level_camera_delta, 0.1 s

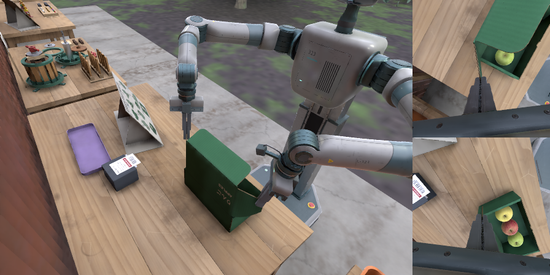R -52 640 743, 0 98 -21, 100 1 5, 2. L 204 639 431, -21 98 4, 25 2 97, 2. Base. Camera 868, 3 66 75, 100 -5 0

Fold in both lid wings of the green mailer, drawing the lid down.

R535501495499548500498 L503501535501452501498
